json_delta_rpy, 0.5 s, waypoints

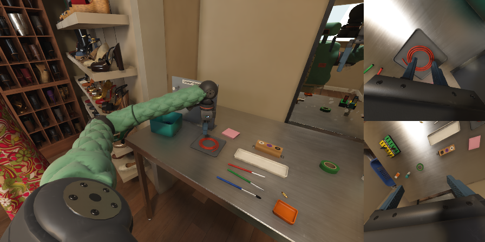R 877 52 413, 0 0 -100, 0 100 0, 110. L 657 487 86, 0 0 -100, 71 70 0, 37. Camera 124 72 515, 59 64 -49, 74 -67 0

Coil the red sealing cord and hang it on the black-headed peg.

{"right": {"position": {"x": 0.0, "y": 0.1, "z": -0.1}, "rotation": {"roll": 0.1, "pitch": 0.0, "yaw": 0.0}}, "left": {"position": {"x": 35.7, "y": 7.6, "z": -66.0}, "rotation": {"roll": -0.4, "pitch": 0.0, "yaw": 8.2}, "grip": 0.28}}
